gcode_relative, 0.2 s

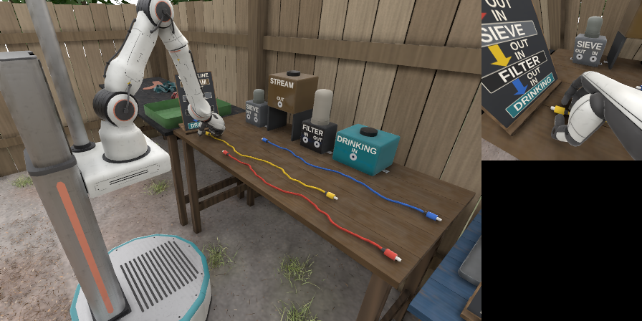R 549 219 15, -2 53 -85, 100 4 0, 15, tips 24 41 155, 24 93 157, 9 62 105, -14 57 94, -30 56 85. Base. Camera -156 -961 579, 55 69 -48, 78 -63 -1

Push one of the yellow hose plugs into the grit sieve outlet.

G91 G1 X1.4 Y2.1 Z-9.8 A0.0 B0.1 C0.1 S11.8
M100 (thumb) 0.1 1.4 -0.5
M100 (index) 0.0 -1.3 -0.5
M100 (middle) 0.1 -0.5 -1.2
M100 (ring) 0.1 0.3 -1.3
M100 (little) -0.5 0.2 -1.0
